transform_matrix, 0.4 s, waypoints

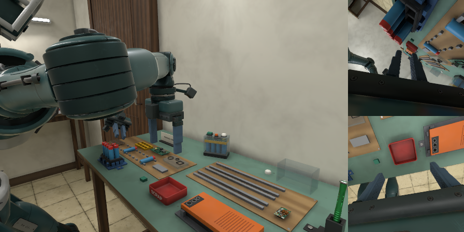R 357 -337 158, 0 0 -100, 0 -100 0, 99. L 383 18 96, -31 -86 -41, 90 -11 -43, 20. Base. Camera 47 -775 347, 61 77 -21, 78 -62 -3
right matrix: 1.000 -0.001 0.004 0.357 -0.001 -1.000 0.003 -0.337 0.004 -0.003 -1.000 0.158; gripper: 0.099
left matrix: -0.320 0.896 -0.308 0.383 0.504 -0.115 -0.856 0.018 -0.803 -0.429 -0.415 0.096; gripper: 0.020
base: 0.000 0.000 0.000

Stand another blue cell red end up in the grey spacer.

left matrix: -0.577 0.808 -0.123 0.406 0.578 0.297 -0.760 0.028 -0.577 -0.510 -0.638 0.087
